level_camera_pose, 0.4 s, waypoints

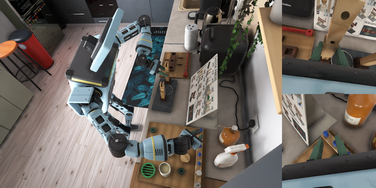R 164 1019 396, 56 65 51, 68 -1 -73, 34. L 22 1000 875, 82 52 -24, -29 1 -96, 33. Base. Camera 2028, -14 81 57, 99 17 0
R541755349556565551568499427034 L505750469582552476471501404033 B500500500

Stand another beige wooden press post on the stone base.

L505754469582552476471501404023
